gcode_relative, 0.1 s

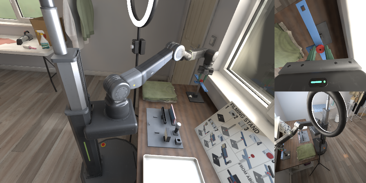R 794 231 188, -1 0 -100, 86 -51 0, 29. Base. Camera 33 -608 743, 19 79 -59, 98 -19 6

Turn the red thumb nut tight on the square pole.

G91 G1 X-0.4 Y0.0 Z-0.1 A0.0 B-0.2 C-5.9 S39.2
